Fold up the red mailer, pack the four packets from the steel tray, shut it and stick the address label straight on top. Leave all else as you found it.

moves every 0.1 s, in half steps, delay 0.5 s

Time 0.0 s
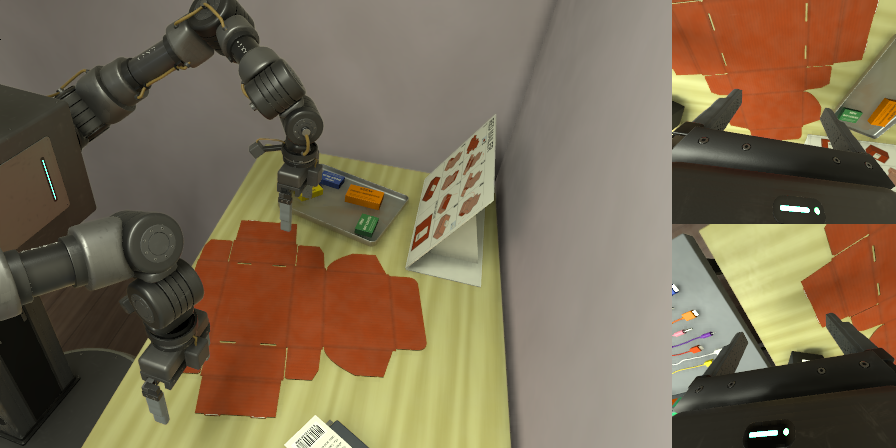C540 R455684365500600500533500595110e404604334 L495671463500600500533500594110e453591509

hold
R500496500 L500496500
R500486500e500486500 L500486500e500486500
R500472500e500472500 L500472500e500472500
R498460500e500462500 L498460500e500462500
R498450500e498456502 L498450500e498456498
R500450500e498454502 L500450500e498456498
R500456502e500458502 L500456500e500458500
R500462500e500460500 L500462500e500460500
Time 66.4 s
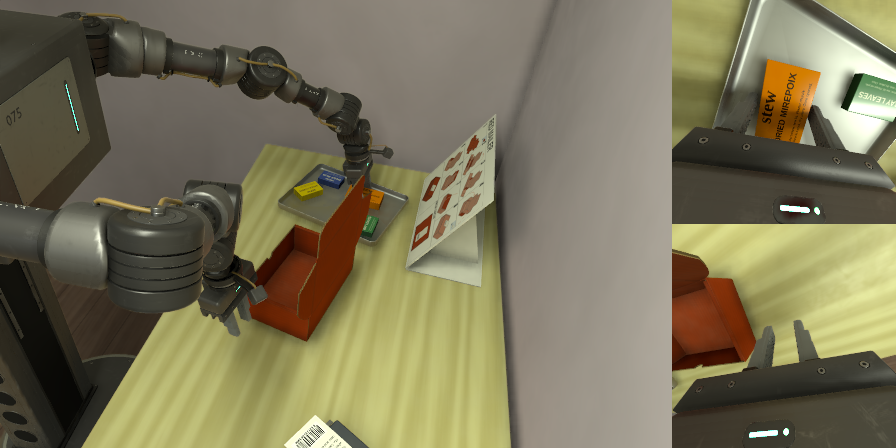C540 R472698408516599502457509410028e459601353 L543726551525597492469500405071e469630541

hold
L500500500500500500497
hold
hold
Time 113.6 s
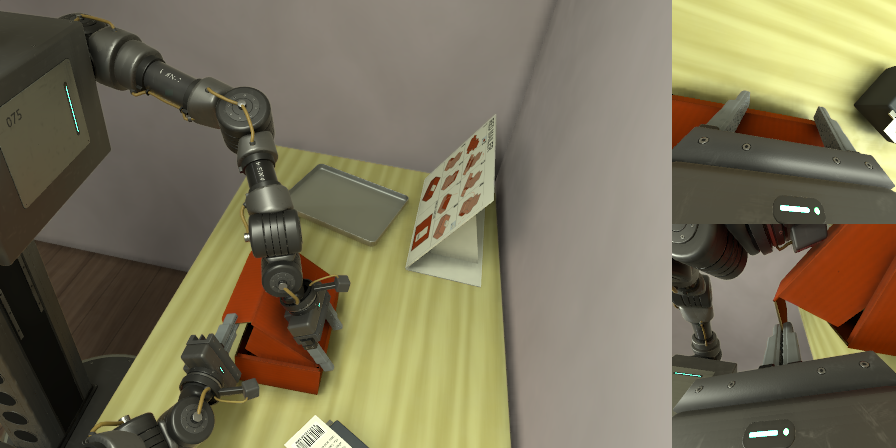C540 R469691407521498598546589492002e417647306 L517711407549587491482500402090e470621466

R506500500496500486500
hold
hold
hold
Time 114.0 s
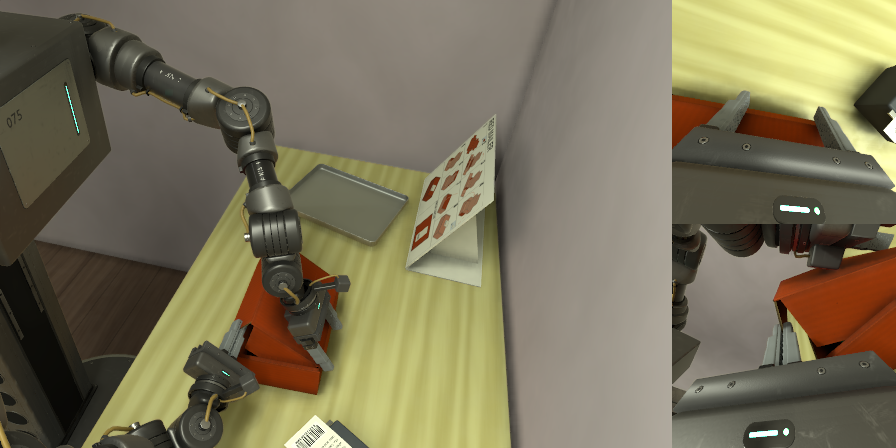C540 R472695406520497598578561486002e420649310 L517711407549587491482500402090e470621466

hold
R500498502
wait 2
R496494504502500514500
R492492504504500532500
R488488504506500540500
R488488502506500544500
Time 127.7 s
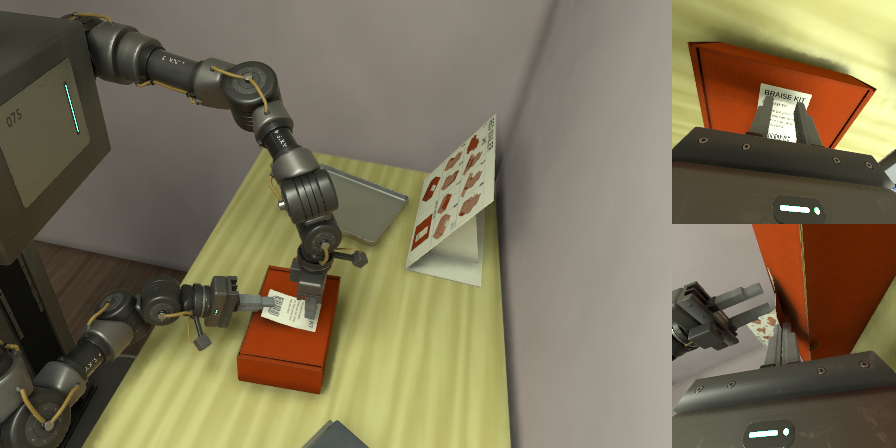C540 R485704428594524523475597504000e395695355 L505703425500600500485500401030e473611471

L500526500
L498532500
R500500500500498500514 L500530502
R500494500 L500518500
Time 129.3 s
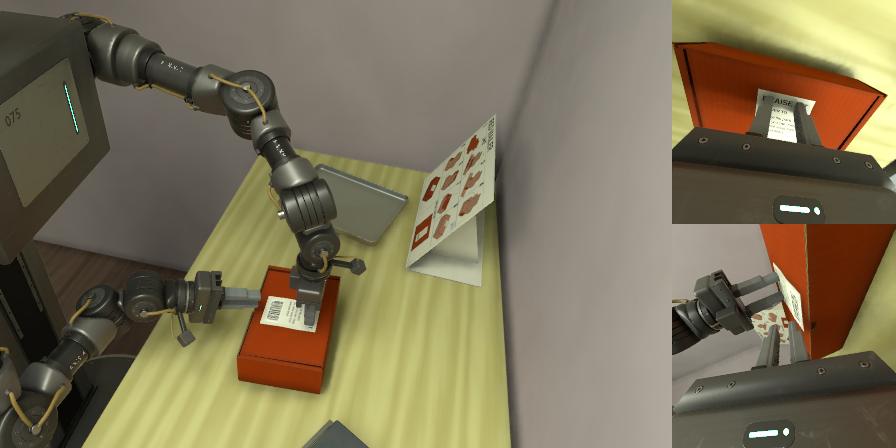C540 R477700426594524523474597504014e391696354 L505709424501600500485500401030e472615470

R518496408 L466488506
R522498414 L458494508
R522500426 L462498508
R514502456 L476508502
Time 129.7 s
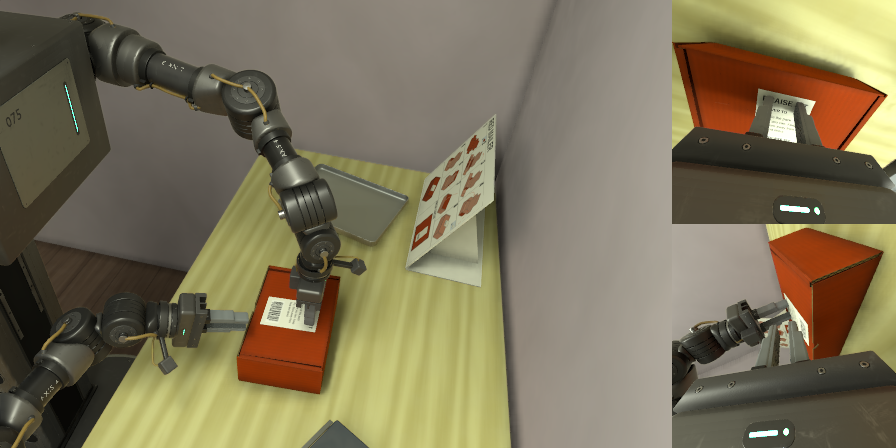C540 R474699409594524523474597504014e387691338 L505708424500600500485500401030e472615470

L490518502
L498520500
L500518500
hold
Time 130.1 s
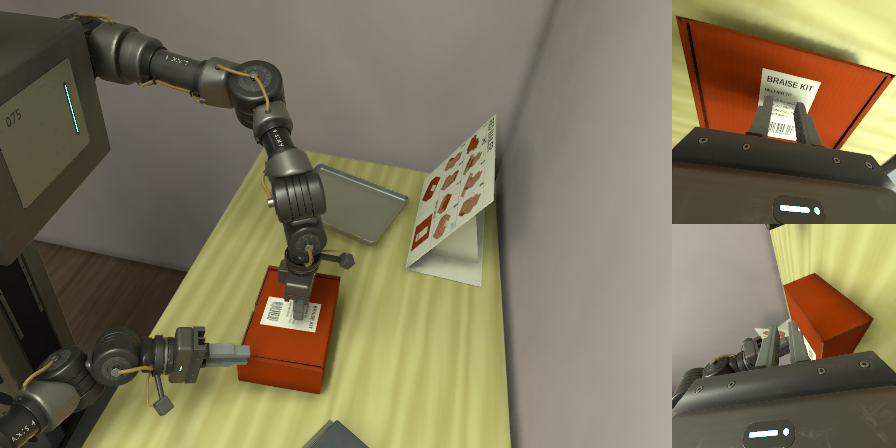C540 R478698390594524523475597504014e386680319 L499706426500600500484500401030e474612475

hold
R502502498 L498496500
L496484500e502480502
L482482504
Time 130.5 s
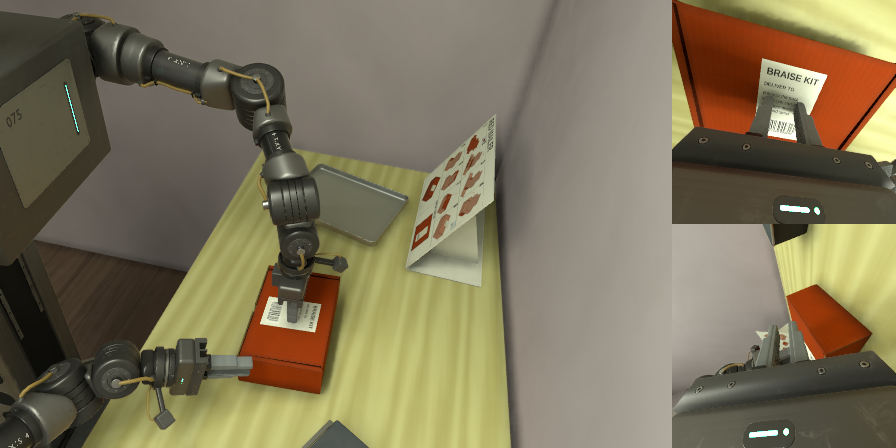C540 R479698386594524523474597504014e385676314 L497709426500600500485500401030e475614477

L462488506
L452494508
L458498508
L474508504
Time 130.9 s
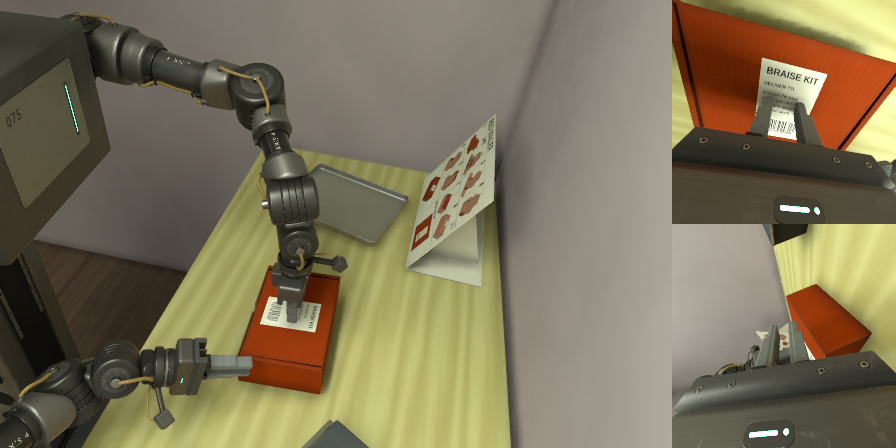C540 R479699386594524523474597504014e385676314 L496708426500600500484500401030e475614477

R500500500 L490518500
L498522500
L500520500
L500512500
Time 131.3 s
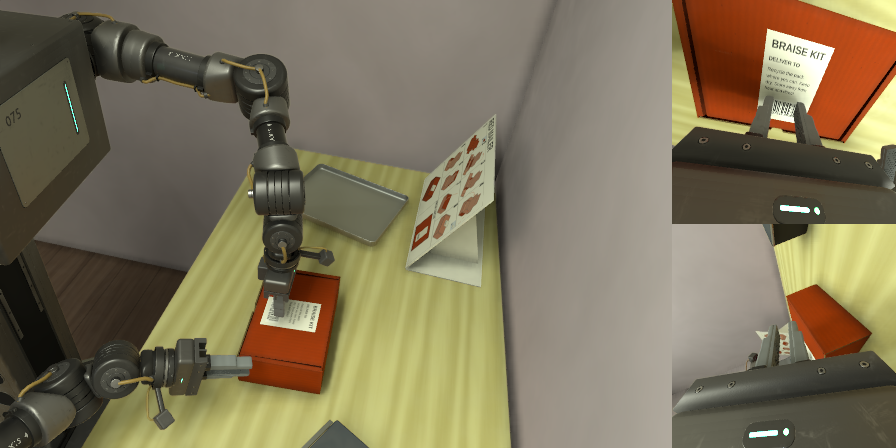C540 R479698386594524523474597504014e385675314 L489706427500600500484500401030e476611480

hold
hold
hold
hold
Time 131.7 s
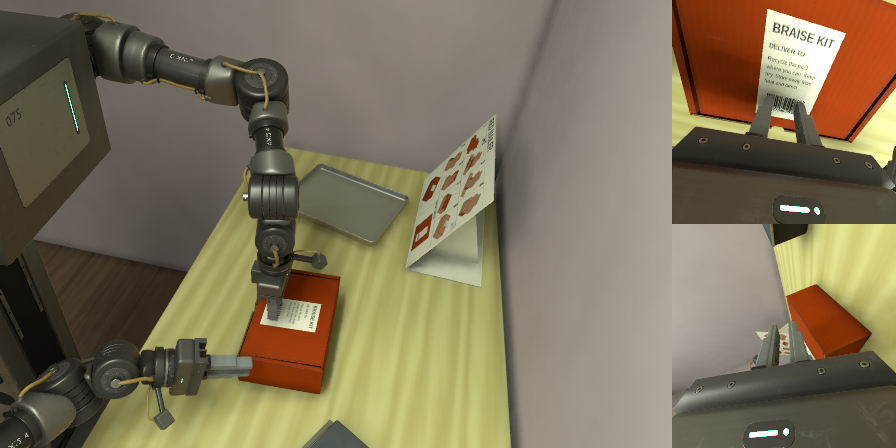C540 R479698386594524523474597504014e385675314 L487709427500600500485500401030e476613481

hold
R504502500
hold
hold
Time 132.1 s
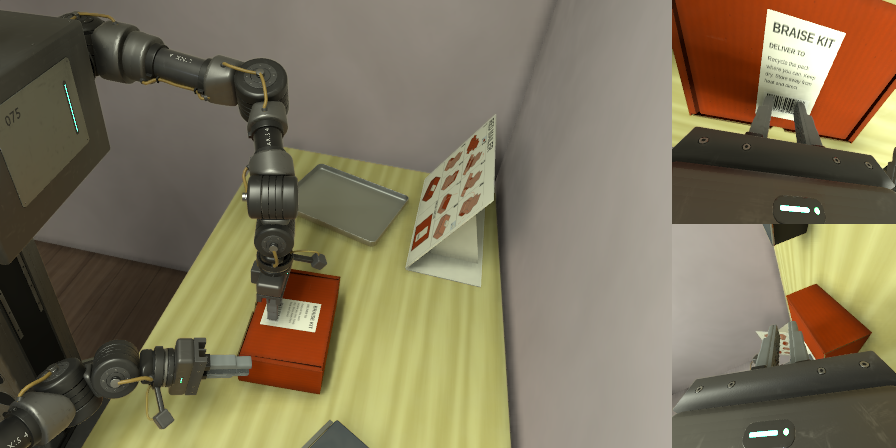C540 R478698386594524523475597504014e385675314 L487709427501600500485500401030e476613481

hold
R502494498500500500540 L500476502
R502486498500500500540e508492492 L502442508500500502540
R500478500500500500540 L514432532
R498474502500500500540 L522444564
R500470502 L528460584e510452576
R502470502 L532468592e506450578
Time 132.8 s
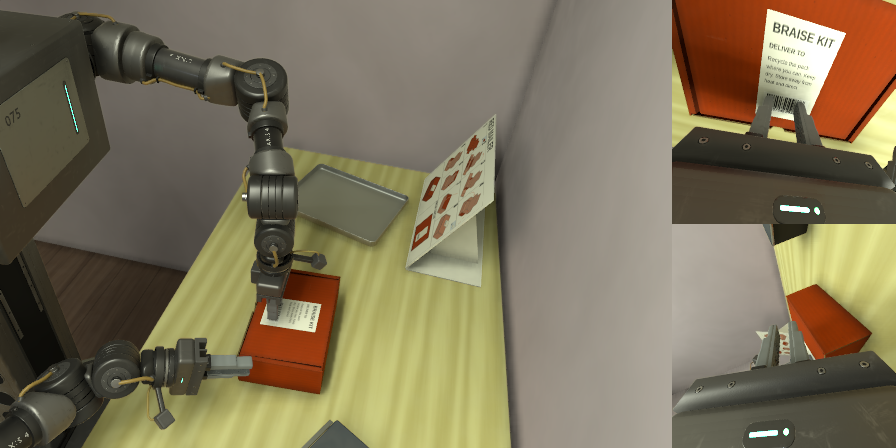C540 R479698386594524523475597504014e385675314 L487709427501600500485500401030e476613481

R500474500 L532474592e502462578
R500476498 L530476588e498468574
R498478500 L528478584e496478572
R500480500 L526478576e494482562
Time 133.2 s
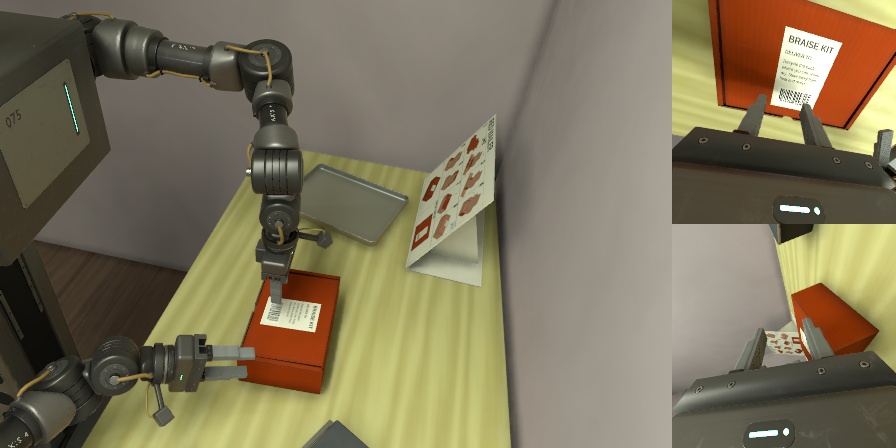C540 R479695386594524523475597504054e387674313 L489698434500600500484500401054e478605489

R500488500 L516488546
R500496500
hold
hold
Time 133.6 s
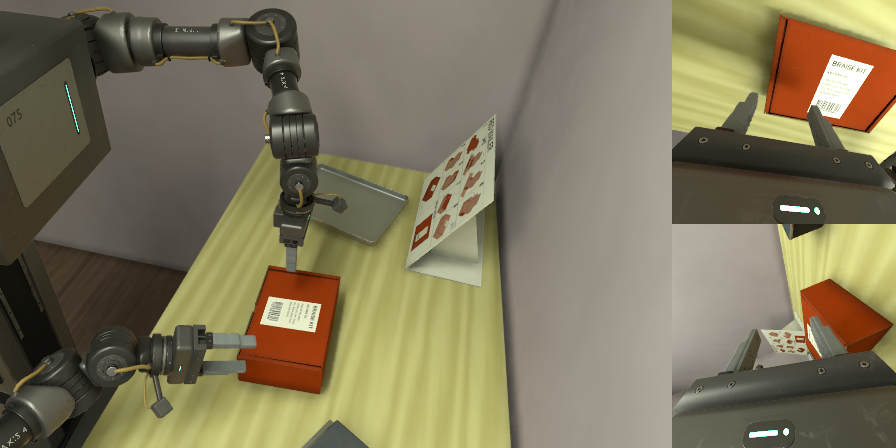C540 R479689386594524523474597504070e388673312 L496692453500600500485500401070e479596506

hold
hold
R500500504 L500500502
R498500502 L500500502
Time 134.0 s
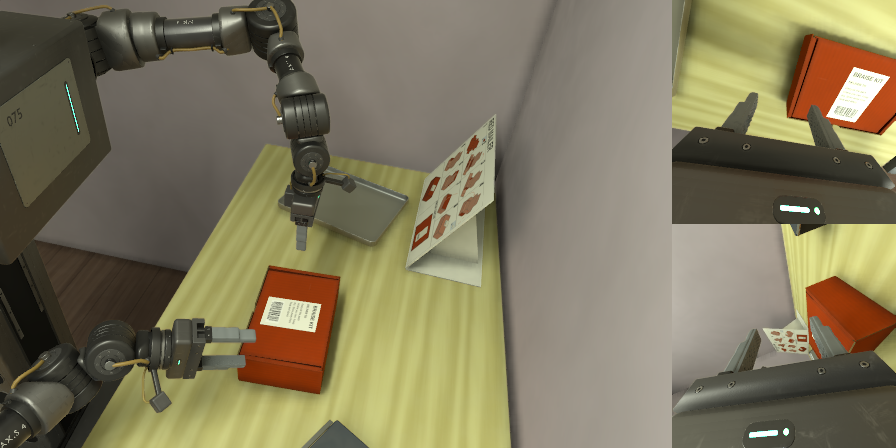C540 R479686386594524523475597504070e388672311 L500689464500600500484500401070e478594515

hold
hold
hold
hold
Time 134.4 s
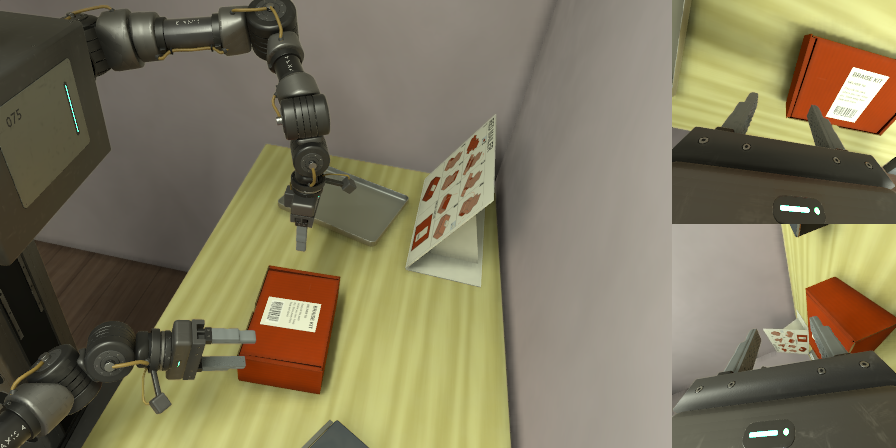C540 R479686386594524523475597504070e388672311 L500689463500600500484500401070e478594514

hold
hold
hold
hold
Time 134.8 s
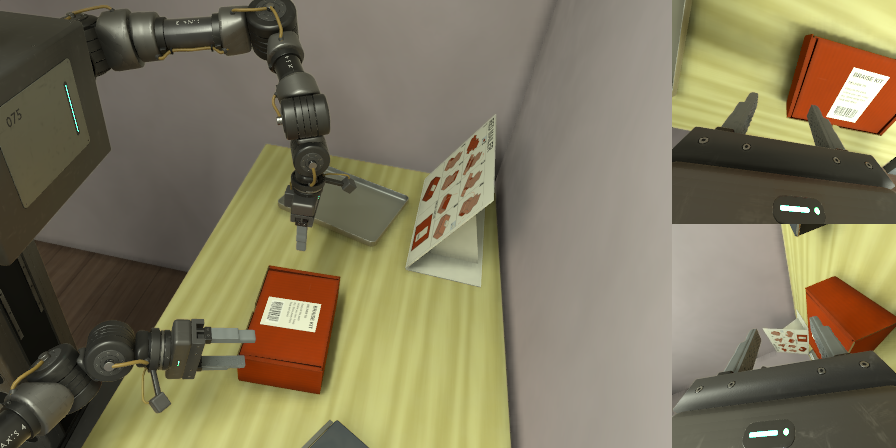C540 R479686386594524523475597504070e388673312 L500689464500600500485500401070e478594515

hold
hold
hold
hold
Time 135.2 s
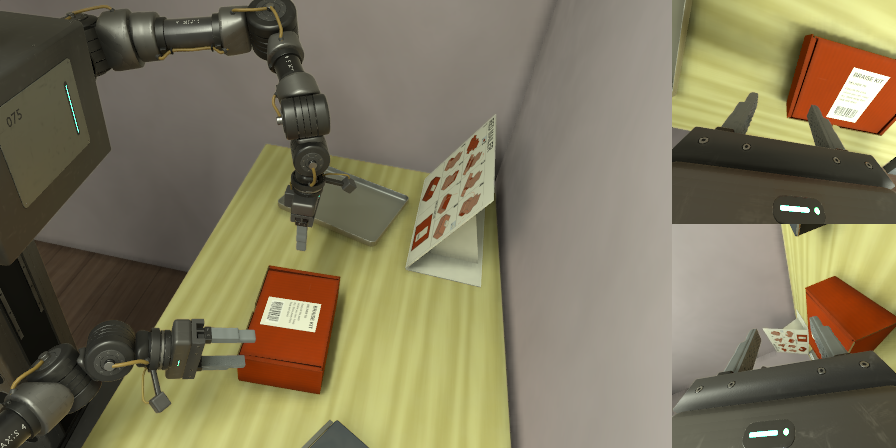C540 R479686386594524523475597504070e388673312 L500689464500600500485500401070e478594515

hold
hold
hold
hold
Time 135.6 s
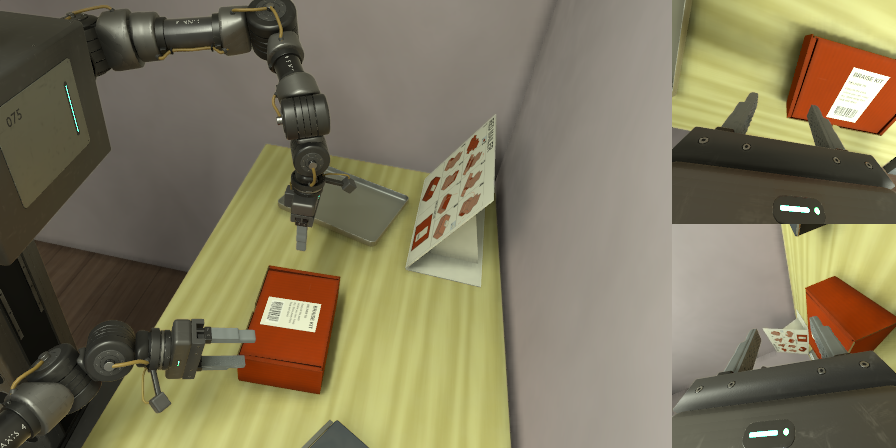C540 R479686386594524523475597504070e388673312 L500689464500600500485500401070e478594515

done
